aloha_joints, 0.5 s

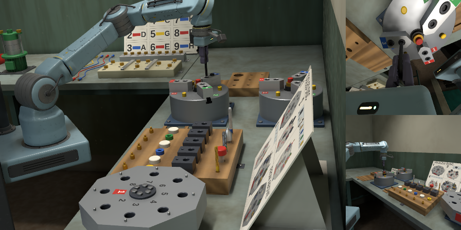R joints -23 66 -91 77 26 120 144, 626 -131 192, 0 1 -100, -86 -50 0, 7. Torso joints 457. Base. Camera -163 -1643 622, 37 86 -35, 90 -42 -9
[-0.404, 1.147, -1.593, 1.339, 0.454, 2.090, 2.509, 0.10, 0.457, 0.000, 0.000, 0.000]

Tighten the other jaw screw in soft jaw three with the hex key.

[-0.352, 0.959, -1.324, 1.260, 0.308, 1.903, 1.881, 0.00, 0.457, 0.000, 0.000, 0.000]
